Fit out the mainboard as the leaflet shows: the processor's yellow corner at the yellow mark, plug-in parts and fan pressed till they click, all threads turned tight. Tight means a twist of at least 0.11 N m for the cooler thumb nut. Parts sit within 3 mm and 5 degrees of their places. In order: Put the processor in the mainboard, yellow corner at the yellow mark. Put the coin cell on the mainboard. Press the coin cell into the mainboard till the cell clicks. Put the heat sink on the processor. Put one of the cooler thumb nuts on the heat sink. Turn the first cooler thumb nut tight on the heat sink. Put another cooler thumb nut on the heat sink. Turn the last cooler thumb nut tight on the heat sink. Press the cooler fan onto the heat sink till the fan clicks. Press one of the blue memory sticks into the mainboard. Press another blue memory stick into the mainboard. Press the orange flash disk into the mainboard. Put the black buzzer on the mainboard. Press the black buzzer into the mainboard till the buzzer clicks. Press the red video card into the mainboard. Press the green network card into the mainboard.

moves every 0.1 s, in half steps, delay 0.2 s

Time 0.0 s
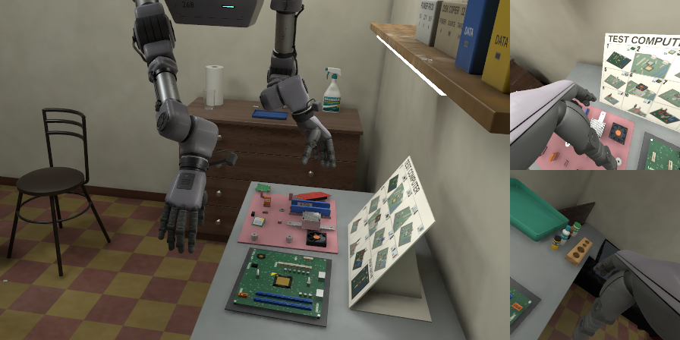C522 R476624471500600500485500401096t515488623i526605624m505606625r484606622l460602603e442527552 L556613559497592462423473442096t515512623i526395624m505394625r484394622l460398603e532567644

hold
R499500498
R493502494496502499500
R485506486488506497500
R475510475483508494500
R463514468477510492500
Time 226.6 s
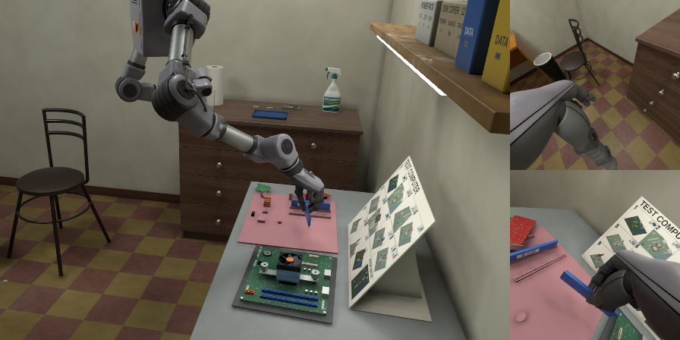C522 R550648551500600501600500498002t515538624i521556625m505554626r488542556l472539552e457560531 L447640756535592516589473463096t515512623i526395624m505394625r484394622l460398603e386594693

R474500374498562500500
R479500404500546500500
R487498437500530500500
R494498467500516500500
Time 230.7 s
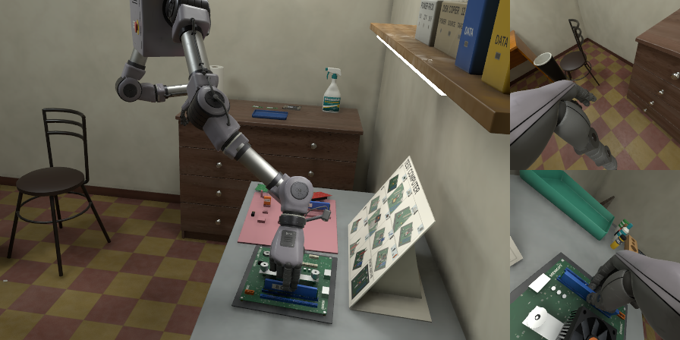C522 R534661479499600505482505402002t515538624i521555625m505555625r488543556l472540551e478572543 L447640756535592516589473463096t515512623i526395624m505394625r484394622l460398603e386594693

R491522510t506537480m500481488
R491522512r500500499l500501500
Rt506537480m500482491r500501499
hold
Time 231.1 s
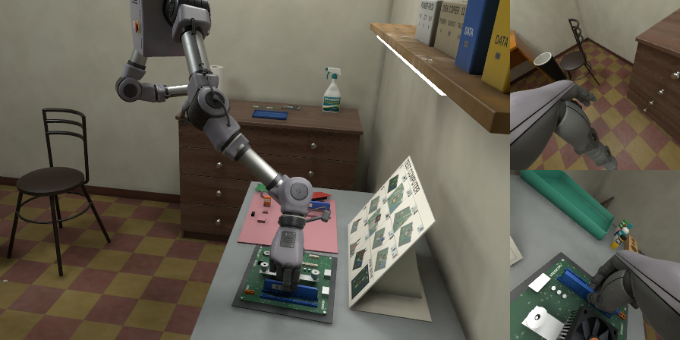C522 R534662479499600504483504402000t515539624i521555625m505554624r488542557l472540551e477573543 L447640756535592516589473463096t515512623i526395624m505394625r484394622l460398603e386594693

hold
R488530514
R485538519
R482542522
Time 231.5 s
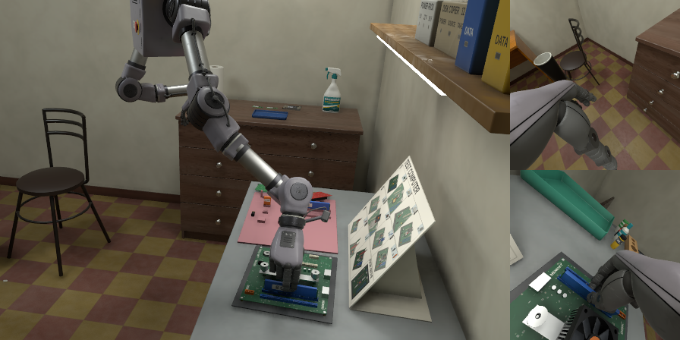C522 R534662479499600504483504402000t514539624i521554624m505553625r488543556l472541551e478573544 L447640756535592516589473463096t515512623i526395624m505394625r484394622l460398603e386594693

R480546524
hold
hold
hold
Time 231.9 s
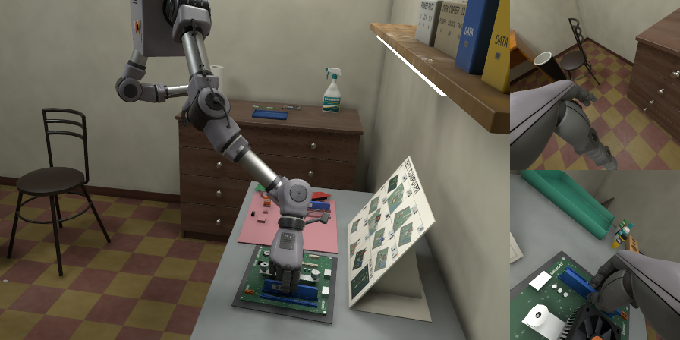C522 R533664479499600503483503402000t514538624i521554624m505553624r488543556l472541551e478574545 L448640755535592516589473463096t515512623i526395624m505394625r484394622l460398603e386594693

R485530519
R488522516
R491516512
R494508507
R497500503
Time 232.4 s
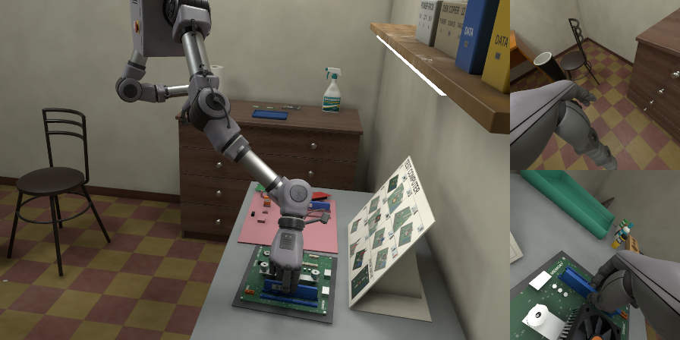C522 R533663480499600504483504402000t514538624i521554624m505553625r488543556l472541551e478574544 L448640755535592516589473463096t515512623i526395624m505394625r484394622l460398603e386594693

R500494500
hold
hold
Rm500482489
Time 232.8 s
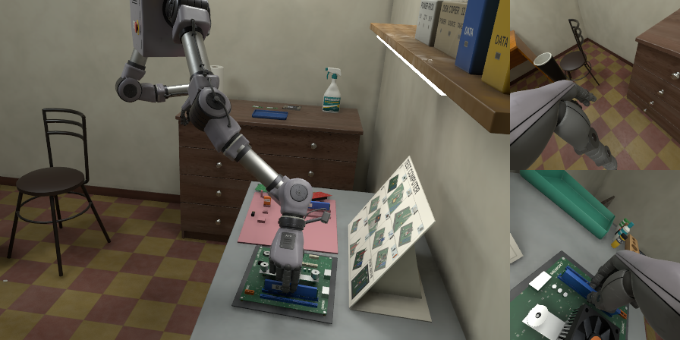C522 R533663480499600505482505402001t515539624i521555625m505554625r488543556l472541551e479573544 L447640756535592516589473463096t515512623i526395624m505394625r484394622l460398603e386594693

hold
Rt504529486i499486494m500486492
Rt501510497i500495499m500495498
R500500500t500499500i500501500m500500501
Rm500501500
R500496500
R500472498t500500499i500501499m500501499
R500448498t500498500i500503500m500502500
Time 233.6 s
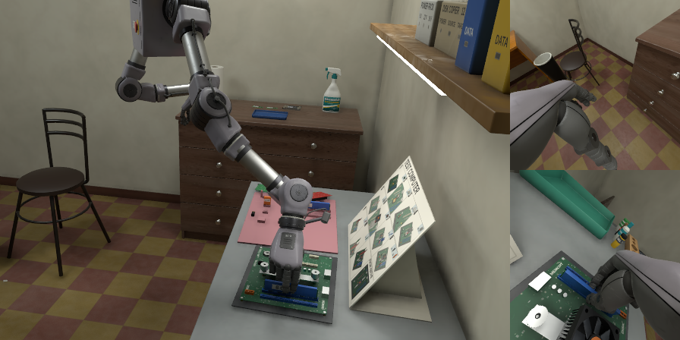C522 R533663480499600505482505402005t515536625i521557625m505556626r488543556l472541551e479573544 L447640756535592516589473463096t515512623i526395624m505394625r484394622l460398603e386594693

R500434498t500496500i500504500m500504500
R500438500m500504500r500499503l500499503
R500460502t500498500i500501500r500499505l501498505
Rr500499505l501498506
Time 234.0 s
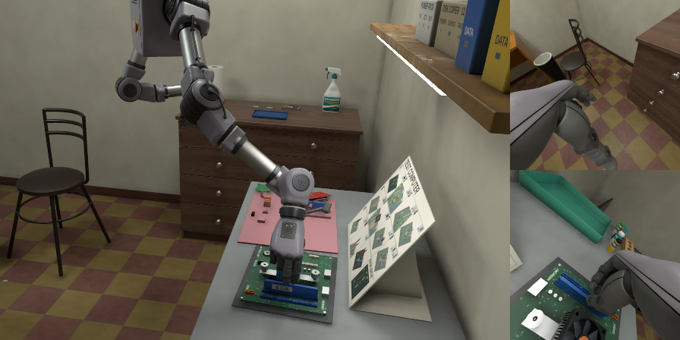C522 R533653479499600504482504402011t515534624i522560625m505559626r488543556l472540551e472561533 L447640756535592516589473463096t515512623i526395624m505394625r484394622l460398603e386594693

R500500502r500499505l500498505
Rr500499505
R501498502t500498500i500502500m500502500r500499504
R503496521495500497500t500496500i500505500m500504500r500499503l500500501
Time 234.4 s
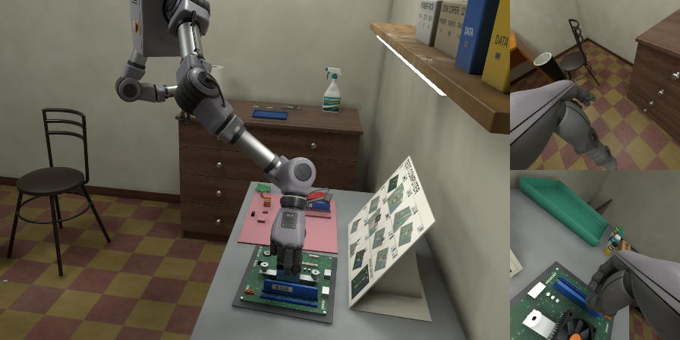C522 R533649480499600505482505402013t515533624i522560625m505561625r488541562l473538558e472558531 L447640756535592516589473463096t515512623i526395624m505394625r484394622l460398603e386594693

R505494547490500491500
R508490584481498485500
R512486614476498480500
R515484636477500478500
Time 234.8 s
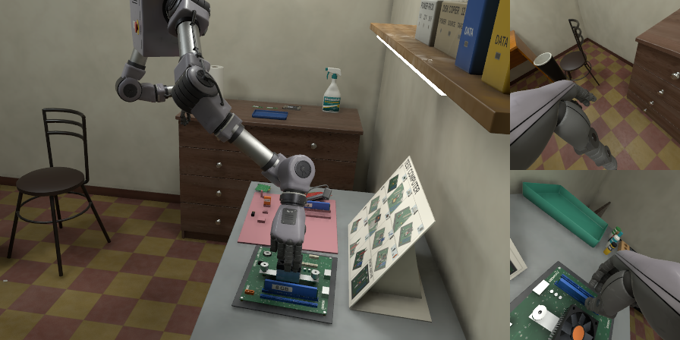C522 R534648485503600500482500402020t514529624i522565625m505564625r489540566l473538559e468557529 L447640756535592516589473463096t515512623i526395624m505394625r484394622l460398603e386594693

R517486638483500479500
R520490635490498483500
R519494637497498487500
R520498633506498493500
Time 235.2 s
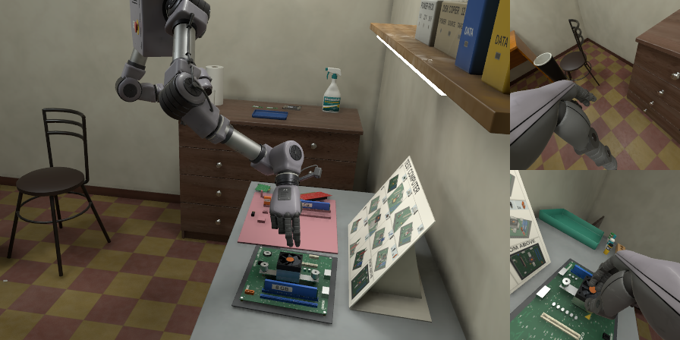C522 R538645512518597484482488402021t514529624i522565625m505564625r489540566l473538559e459569537 L447640756535592516589473463096t515512623i526395624m505394625r484394622l460398603e386594693

R522500635511498497500
R522502633515498498500
R520502633516498496500
R518504632514496495500
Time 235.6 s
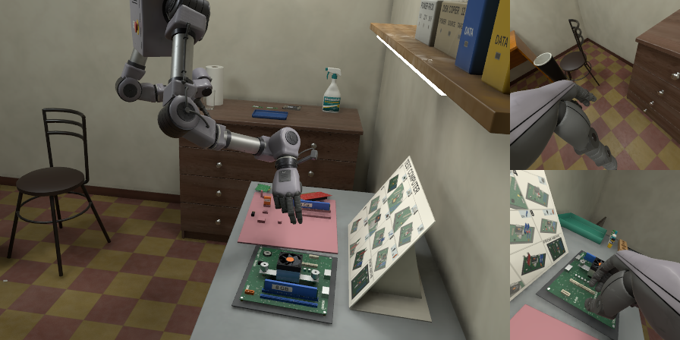C522 R543644539523597489483492402021t514529624i522565625m505564625r489540566l473538559e457586555 L447640756535592516589473463096t515512623i526395624m505394625r484394622l460398603e386594693

R520508633510496494500
R520514633508498494500
R520520633504498493500
R517524630500498492500
